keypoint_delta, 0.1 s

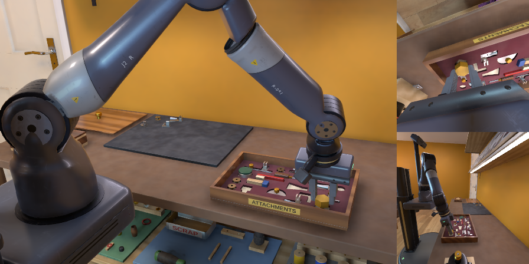R 255 474 735, 13 96 26, -89 -1 46, 28. Base. Camera 515, -2 38 92, 100 6 0

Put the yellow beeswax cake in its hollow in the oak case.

R500508500494500502505500497
